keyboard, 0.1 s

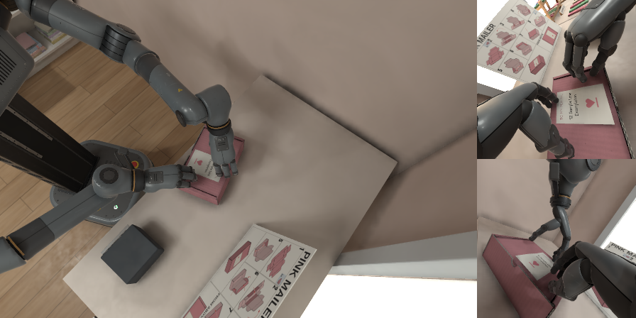R -149 791 266, 46 87 16, 88 -47 3, 12, tips 17 34 123, 25 63 124, 6 62 125, -13 40 67. L -45 782 326, 4 98 21, -17 -20 96, 83, tips 17 3 124, 28 -96 125, 6 -97 125, -17 -96 121. Base. Camera 878, 1 92 38, 100 -1 0

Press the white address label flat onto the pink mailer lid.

R> z9 thumb 0 -1 0 L> a3 w1
